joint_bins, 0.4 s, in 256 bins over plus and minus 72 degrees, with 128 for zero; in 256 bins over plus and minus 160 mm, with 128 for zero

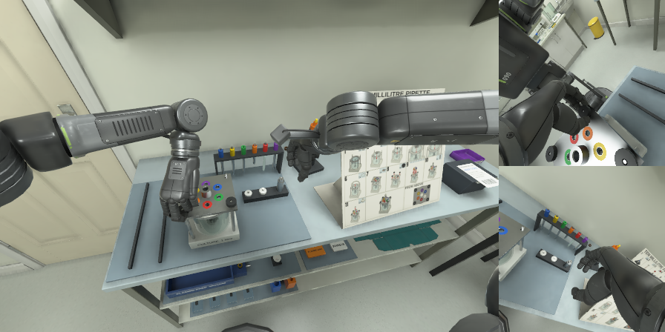R joints 129 58 -118 132 -110 73 -99, 415 -220 1054, 0 0 -100, 100 -9 0, 40, tips 15 19 124, 24 74 125, 7 74 125, -10 40 66, -21 39 60. L joints 101 14 -104 79 128 -108 -136, 399 75 994, -2 -1 -100, 93 -36 -1, 16, tips 15 -31 124, 24 -63 125, 5 -61 124, -11 -42 56, -22 -42 51. Torso joints 306. Base. Head -13 41. Camera 91 -20 1402, 71 -16 -68, -22 -98 1

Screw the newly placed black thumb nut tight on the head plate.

128 128 128 128 128 128 128 108 128 128 128 128 128 128 128 128 128 128 128 128 128 128 128 131 125 123 128 127 128 117 2 128 128 128 128 128 128 128 128 128 128 128 128 128 128 128 129 128 128 128 128 128
